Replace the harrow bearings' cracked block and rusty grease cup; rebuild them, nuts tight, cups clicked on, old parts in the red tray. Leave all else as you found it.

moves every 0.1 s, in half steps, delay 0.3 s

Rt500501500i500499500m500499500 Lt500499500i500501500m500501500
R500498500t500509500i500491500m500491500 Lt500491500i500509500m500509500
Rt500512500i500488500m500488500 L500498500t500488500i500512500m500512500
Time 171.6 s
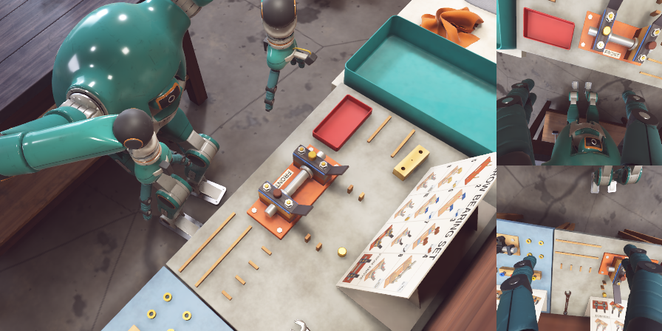C560 R425739375500600500549500587126t500425646i512574647m488574647e353695372 L494738443500600499451499413126t500575645i512426647m488426647e487695516

R500496500t500511500i500489500m500489500 L500496500t500489500i500511500m500511500
R500498500t500508499i500490499m500490499 Lt500491500i500511500m500511500
Rt500507500i500489500m500489500 Lt500493500i500511500m500511500
Rt500506500i500489500m500489500 Lt500494500i500511500m500511500
Rt500506500i500488500m500488500 Lt500494500i500511500m500511500
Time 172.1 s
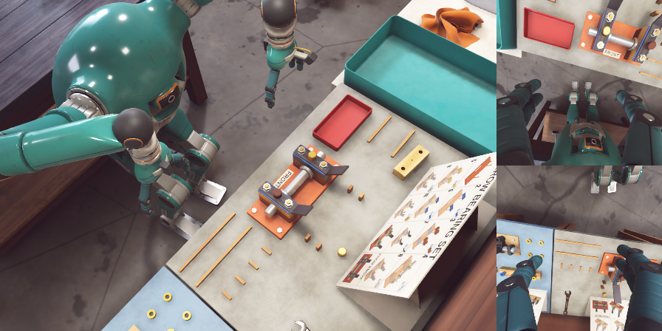C560 R425739375500600500549500587107t500437646i512561647m488561647e353695373 L494737443500600499451499413108t500563646i512438647m488438647e487695516

Rt500507500i500489500m500489500 Lt500494500i500511500m500511500
Rt500507500i500489500m500489500 Lt500493500i500511500m500511500 B504501498
Rt500508500i500488500m500488500 Lt500492500i500511500m500511500 B515503491
Rt500509500i500488500m500488500 Lt500491500i500512500m500512500 B530505483
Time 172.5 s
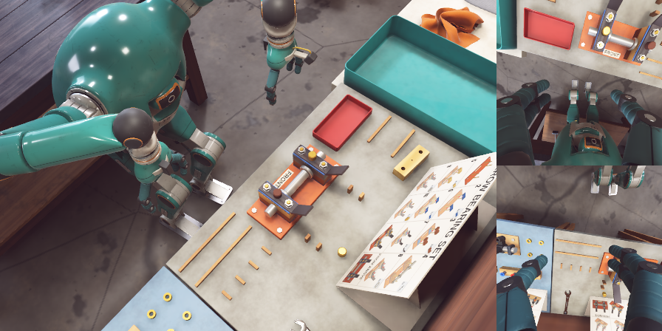C560 R425739375500600500549500587087t500444646i512548647m488548647e353695373 L494737443500600499451499413088t500555646i512451647m488451647e487695516

Rt500509500i500488500m500488500 Lt500491500i500512500m500512500 B544508476
Rt500509500i500489500m500489500 Lt500491500i500512500m500512500 B553509471
Rt500509500i500495500m500495500 Lt500491500i500506500m500506500 B557510469
Rt500512500i500495500m500495500 Lt500489500i500505500m500505500 B557510468
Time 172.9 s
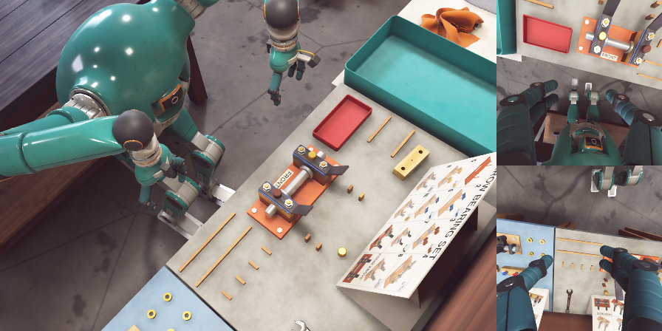C560 R429738371500600500552500585064t500454646i512535647m488535647e358695370 L499737437500600499448499415065t500546646i512464647m488464647e499695507

Rt500512500 Lt500488500 B553509470
Rt500503499i500496499m500496499 Lt500497499i500504499m500504499 B544507475
Rt500510497i500490497m500490497 Lt500489497i500510497m500510497 B532505482
Rt500503499i500498499m500498499 Lt500496499i500503499m500503499 B516503491
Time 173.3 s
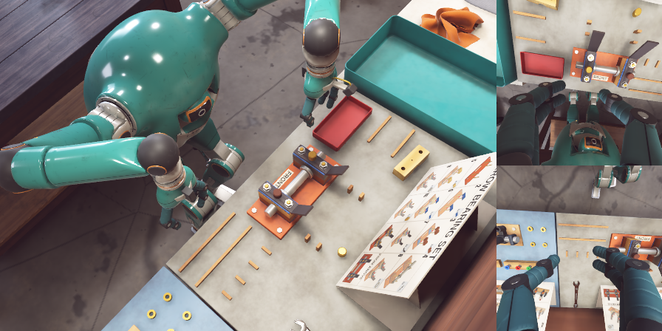C560 R441739357500600500560500580045t500465646i512527647m488527647e370695363 L518737416500600499440499420046t500535646i512473647m488473647e523695486

Rt500510498i500495499m500495499 Lt500489498i500506499m500506499
Rt500498501i500504501m500504501 Lt500501501i500497501m500497501
Rt500499501i500504501m500504501 Lt500501501i500496501m500496501
Li500495501
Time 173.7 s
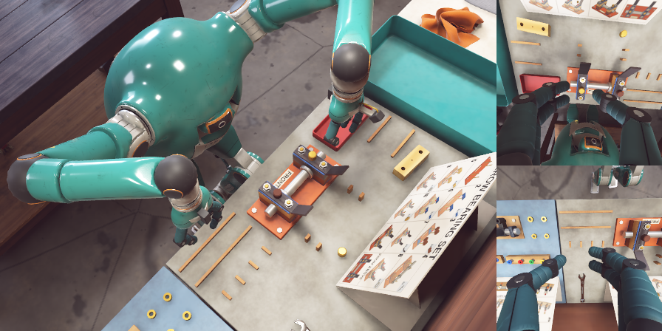C560 R447739349500600501563500577031t500474644i512521645m488521645e374695360 L526738405500600500436500423030t500526644i512479645m488479645e531695478

hold
hold
hold
L480508492500506500500
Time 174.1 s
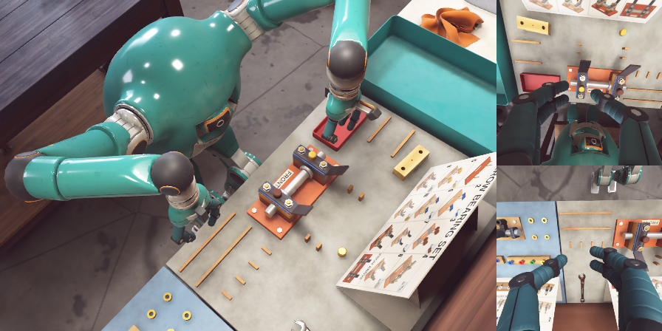C560 R446739350500600500563500577034t500473645i512524646m488524646e374695360 L525737406500600499436499423033t500526645i512476646m488476646e531695478

L462520481500512500500
L439530470500518500500
L425536464500522500500
L419540460500524500500
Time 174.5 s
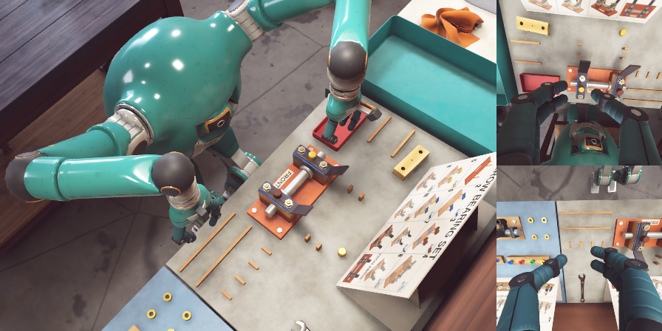C560 R446739350500600500563500577035t500473645i512525646m488525646e374695360 L522738405500600499434499425034t500526645i512475646m488475646e530695476

L417542460500524500500e475506449
L417540460500526500500e470506449
L417540460500526500500e468510448
L427540465501522502500e471514451
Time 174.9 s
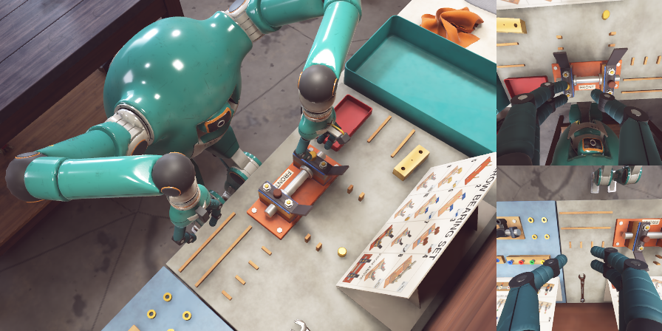C560 R446739350500600500563500577035t500473645i512525646m488525646e374695360 L506746397500600500423500436034t500526645i512475646m488475646e526697466

L442540471501516502500
L462540481498512501500
L480536492
L493522498
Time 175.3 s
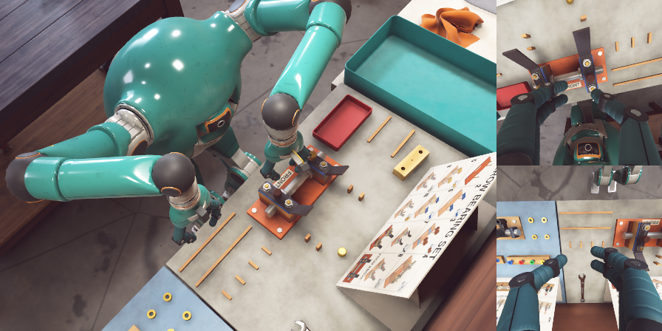C560 R446739350500600500563500577035t500473645i512525646m488525646e374695360 L490755389500600501413500451034t500526645i512475646m488475646e519699455

hold
hold
hold
L501518502
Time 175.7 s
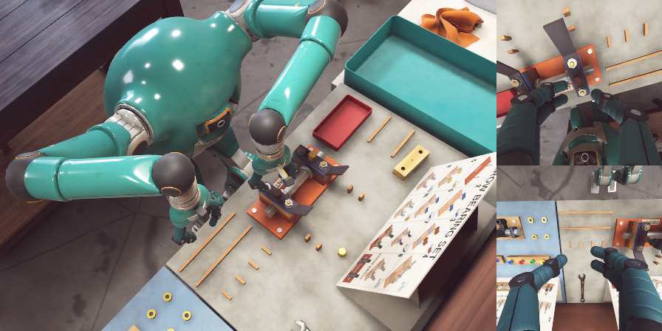C560 R446739350500600500563500577035t500473645i512525646m488525646e374695360 L486761387500600500411500454034t500526645i512475646m488475646e519701454

L501536504
L503546503
L503544503
L501538502
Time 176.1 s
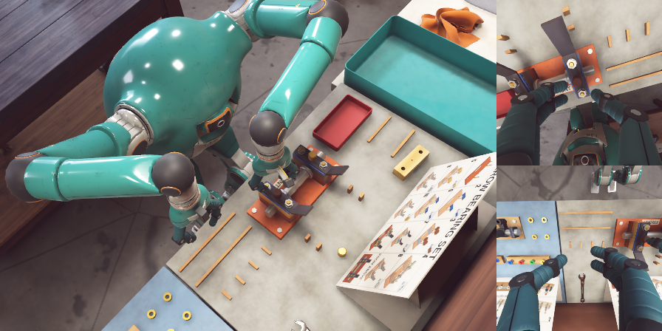C560 R446739350500600500563500577035t500473645i512525646m488525646e374695360 L486765388500600500411500454034t500526645i512475646m488475646e520703453

L499530503
L500528500
L500524500
hold
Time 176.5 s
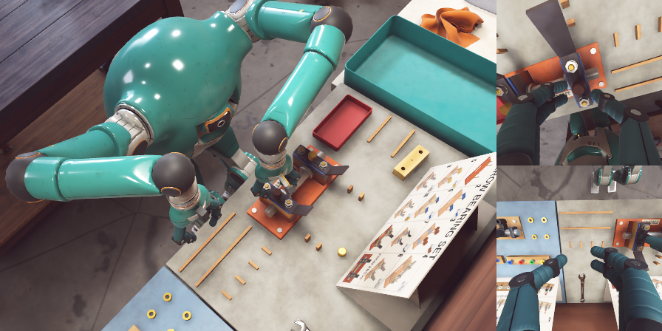C560 R446739350500600500563500577035t500473645i512525646m488525646e374695360 L486774388500600500411500454034t500526645i512475646m488475646e522706452

L500504500
L500500500
hold
Lt500496500i500504500m500503500
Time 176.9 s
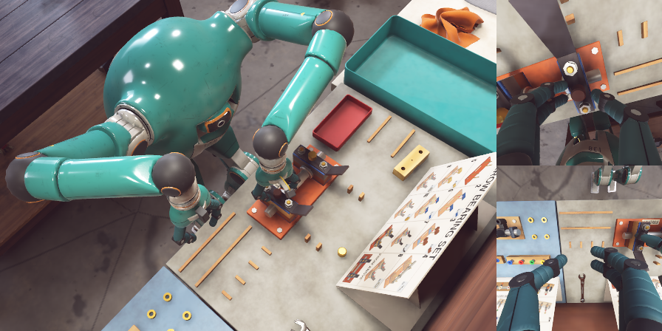C560 R446739350500600500563500577035t500473645i512525646m488525646e374695360 L486777388500600500411500454034t500526645i512475646m488475646e522708452

Lt500495500m500504500
Li500504500m500504500
Lt500495500i500504500m500504500
Lt500495500i500504500m500504500
Li500504500m500504500
Lt500495500i500504500m500504500
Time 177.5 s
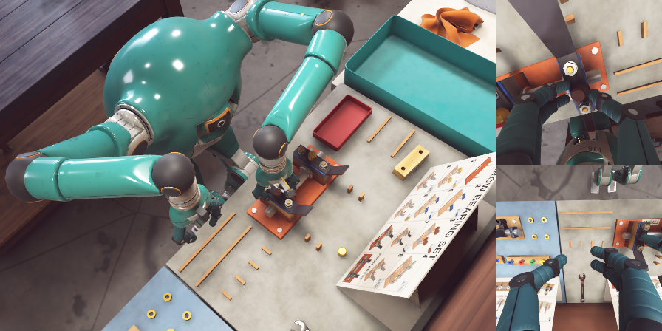C560 R446739350500600500563500577035t500473645i512525646m488525646e374695360 L486777388500600500411500454025t500521645i512479646m488479646e522708452

Lt500495500i500504500m500504500
Lt500501500i500504500m500504500
Lt500501500i500499500m500504500
Li500499500m500504500
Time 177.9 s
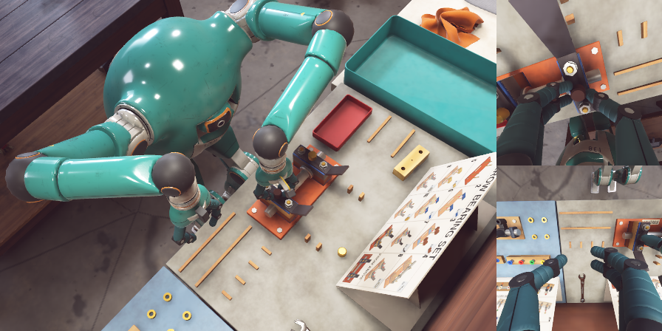C560 R446739350500600500563500577035t500473645i512525646m488525646e374695360 L486777388500600500411500454017t500517646i512483646m488484646e522708452

Li500499500m500505500
Lt500494498i500504499m500502499
Lt500488495i500509497m500507497
Lt500487494i500510496m500508496
L500496500t500485494i500511496m500510496
L500492500t500484493i500513495m500512495
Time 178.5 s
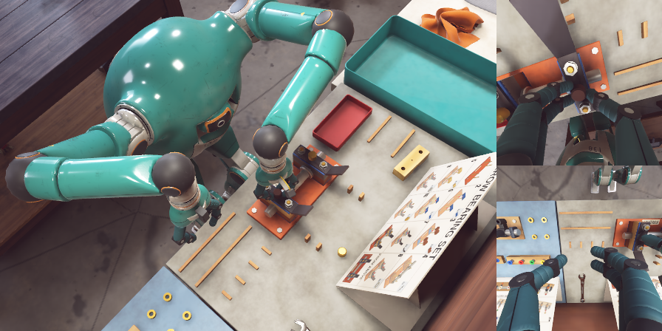C560 R446739350500600500563500577035t500473645i512525646m488525646e374695360 L486777388500600500411500454013t500516645i512485646m488487646e522708452

L500490500t500481492i500514495m500513495
L500486500t500479490i500516494m500514494
L500492500t500481491m500513494
L500496500t500484493i500514495m500511495e496492501
L500496500
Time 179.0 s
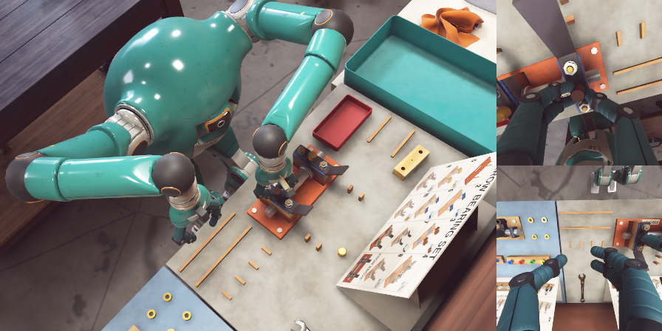C560 R446739350500600500563500577035t500473645i512525646m488525646e374695360 L486775388500600500411500454011t500515645i512485646m488489646e522707452

L500494500
L500490500
L500484500
L500478500
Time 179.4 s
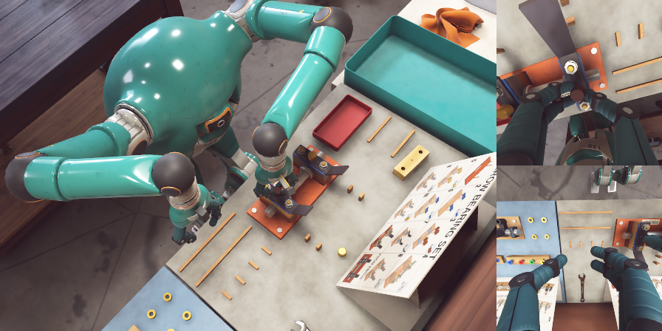C560 R446739350500600500563500577035t500473645i512525646m488525646e374694360 L486774388500600500411500454011t500515645i512485646m488488646e522706452

L500478500
L500486500
L500494500
hold
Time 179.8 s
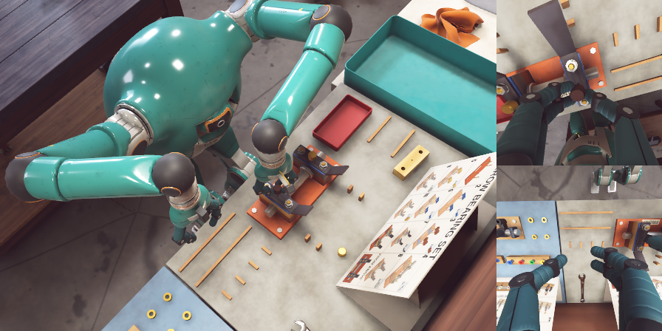C560 R446739350500600500563500577035t500473645i512525646m488525646e374694360 L486770388500600500411500454011t500515645i512485646m488488646e521705453

hold
L510490511500498500500
L524480528500496500500
L542486549500492500500
L554498568500488500500i500515494e545488571
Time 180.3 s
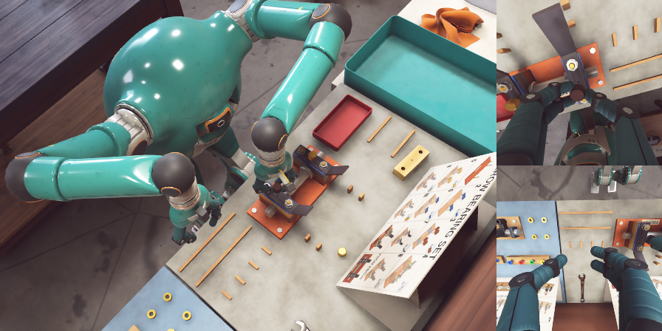C560 R446739350500600500563500577035t500473645i512525646m488525646e374694360 L486769388500600500411500454011t500515645i512485646m488488646e522704454

L564504578500486500500e549492583
L567504581500484500500t500483492i500516493m500512494e547496590
L568506583503484501500t500481491i500518493m500514494e543502591
L566506583503484501500t500479489i500520491m500516493e537506591
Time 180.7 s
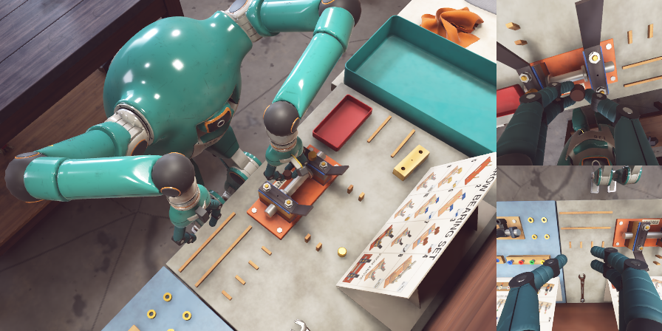C560 R446739350500600500563500577035t500473645i512525646m488525646e374695360 L496767400500600499415500448011t500515645i512485646m488488646e531701468

L568504583502484499500t500480490i500519492m500515493e532508595
L568504583502486499500t500485493i500515494m500511495e526512597
L567506581502486499500m500511496e519514595
L568506583502484499500e513518597
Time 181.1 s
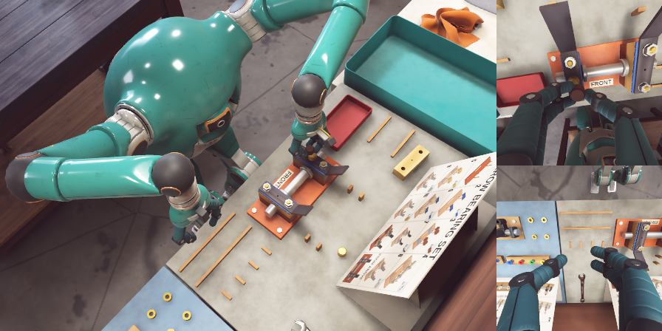C560 R446739350500600500563500577035t500473645i512525646m488525646e374695360 L511768418500600500422499438011t500514645i512485646m488489645e540703489

L565508582500484500500e509524596
L562516578500486500500e504528587
L554538568502488499500e501528573
L542558551502490499500
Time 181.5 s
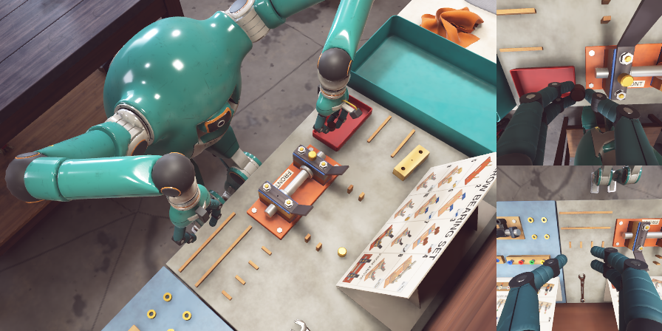C560 R446739350500600500563500577035t500473645i512525646m488525646e374695360 L526769435500600500429499429011t500515645i512485646m488489646e543707510

L525562530m500511495
L511554513
L503532503
hold
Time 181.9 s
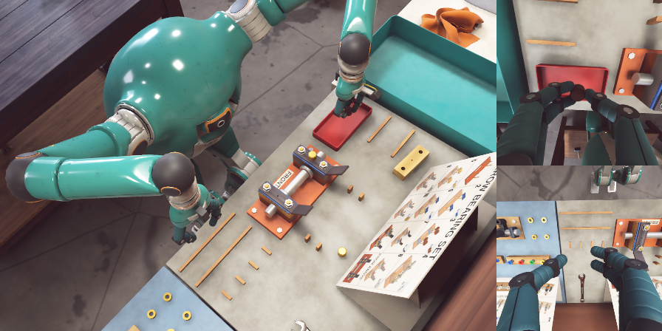C560 R446739350500600500563500577035t500473645i512525646m488525646e374695360 L536779448499600500435500424011t500515645i512485646m488489646e544713522

hold
hold
L497514503
L493530504500502500500
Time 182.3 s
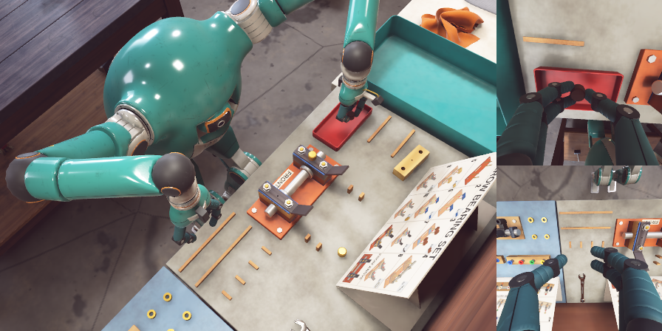C560 R446739350500600500563500577035t500473645i512525646m488525646e374695360 L537785449500600500435500424011t500515645i512485646m488489646e545715522

L493538504
L497538503
L498530501
L500524500
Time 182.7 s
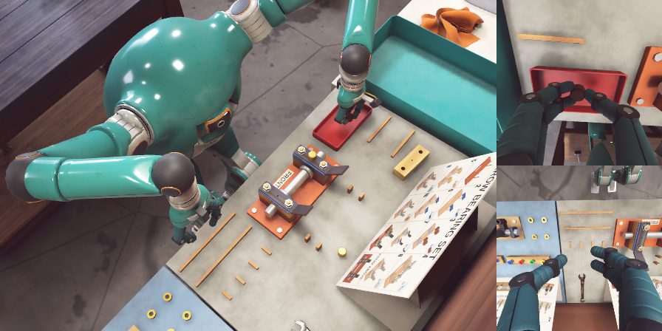C560 R446739350500600500563500577035t500473645i512525646m488525646e374695360 L536790450500600500435500424011t500515645i512485646m488489646e546716522

L500520500
L500516500
L500510500e499494498
Le499496498
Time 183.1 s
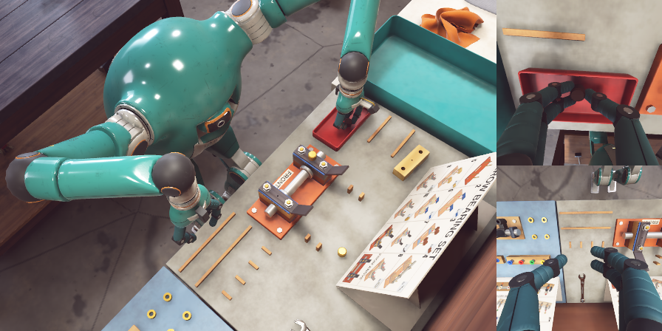C560 R446739350500600500563500577035t500473645i512525646m488525646e374695360 L536796450500600500435500424011t500515645i512485646m488489646e547718521

hold
hold
L500502500
L500504500
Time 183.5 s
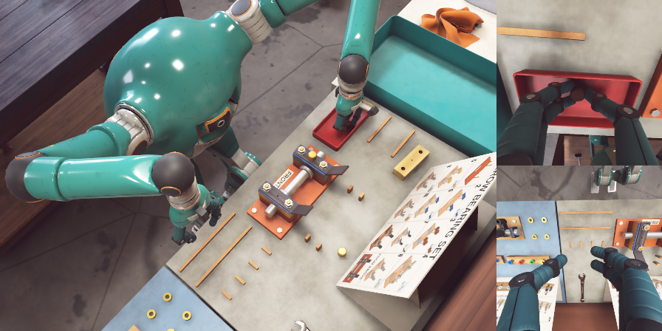C560 R446739350500600500563500577035t500473645i512525646m488525646e374695360 L536797450500600500435500424011t500515645i512485646m488489645e547718521

hold
Lt500482492i500517493m500512495
Lt500480491i500519492m500514494
Lt500478489i500521491m500516493
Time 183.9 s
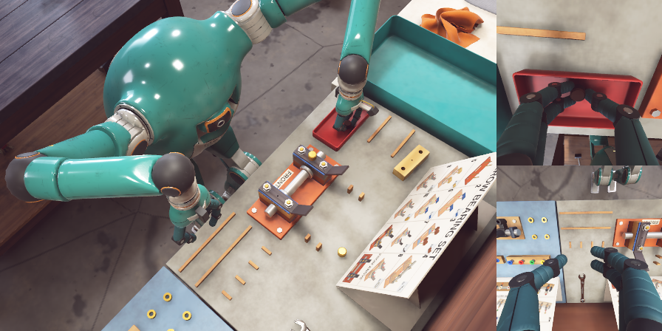C560 R446739350500600500563500577035t500473645i512525646m488525646e374695360 L536797450500600500435500424011t500515645i512485646m488489645e547718521

Lt500483492i500516493m500512495
Lt500494498i500506498m500504499
Lt500501500i500499500m500499500
Lt500502500i500498500m500498500
Lt500503500i500497500m500496500
Lt500504500i500496500m500495500
Lt500509500i500491500m500487501
